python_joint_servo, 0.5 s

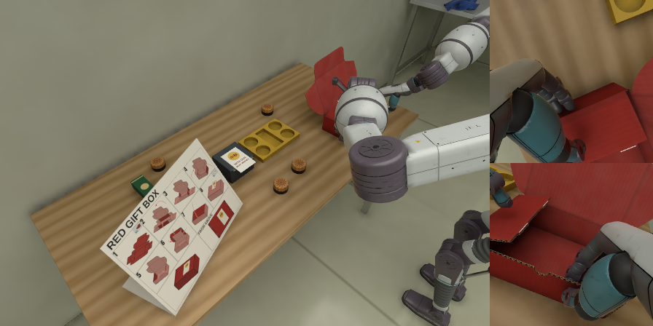R joints 98 46 -113 123 21 -57 107, 590 -49 835, 0 26 -96, 100 3 1, 0, tips 22 51 151, 30 67 153, 7 69 152. L joints 87 54 -87 113 72 -63 160, 641 119 880, 21 -79 -58, 5 -59 81, 55, tips 23 -31 153, 30 -102 156, 6 -110 154. Torso joints 497. Base. Camera 189 1099 1697, 52 -46 -72, -69 -72 -4
right.servo_j([1.716, 0.799, -1.965, 2.142, 0.374, -0.994, 1.874])
right.gripper.move(0.000)
right.move_thumb(0.022, 0.051, 0.151)
right.move_index(0.030, 0.067, 0.153)
right.move_middle(0.007, 0.069, 0.152)
left.servo_j([1.519, 0.951, -1.515, 1.980, 1.256, -1.100, 2.800])
left.gripper.move(0.055)
left.move_thumb(0.023, -0.031, 0.153)
left.move_index(0.030, -0.102, 0.156)
left.move_middle(0.006, -0.110, 0.154)
torso.move(0.497)
base.move(0.000, 0.000, 0.000)

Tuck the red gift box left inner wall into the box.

right.servo_j([1.720, 0.788, -1.984, 2.126, 0.370, -0.985, 1.884])
right.move_thumb(0.025, 0.077, 0.139)
right.move_index(0.029, 0.049, 0.145)
right.move_middle(0.006, 0.063, 0.150)
left.servo_j([1.548, 0.912, -1.551, 1.980, 1.207, -1.161, 2.882])
left.gripper.move(0.072)
left.move_thumb(0.021, -0.015, 0.153)
left.move_index(0.030, -0.103, 0.155)
left.move_middle(0.006, -0.108, 0.155)
torso.move(0.496)
